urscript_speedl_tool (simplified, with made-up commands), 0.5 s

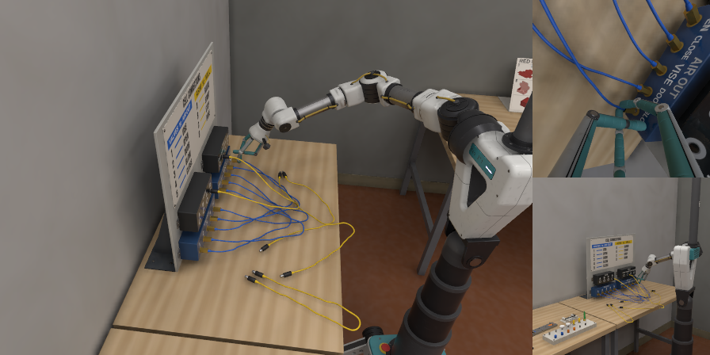R -80 1003 1417, -49 87 6, -86 -50 11, 23, tips 0 41 169, 6 -1 197, -7 -1 198. Base. Camera 1052, 2 61 79, 100 -3 0

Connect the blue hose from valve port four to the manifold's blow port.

speedl(in_tool([0.000, 0.033, 0.012, -0.23, 0.00, 0.01]), a=5)
rq_move(193)
set_thumb([0.000, 0.000, 0.000])
set_index([0.000, 0.000, 0.000])
set_middle([0.000, 0.000, 0.000])
set_base([0.000, 0.000, 0.000])
